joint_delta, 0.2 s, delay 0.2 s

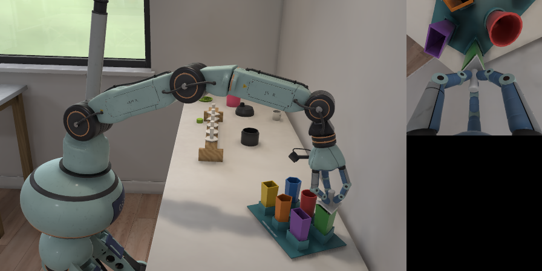R joints 18 51 40 -3 66 -44, 680 -248 136, 21 -16 -96, 88 46 11, 10, tips 0 -13 144, 11 7 143, -11 6 144. Torso joints 252. Base. Camera 347 -1156 673, -1 93 -38, 100 3 3

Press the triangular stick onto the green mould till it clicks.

R501498488501513499490t500510495i487492492m514492491 B500500500
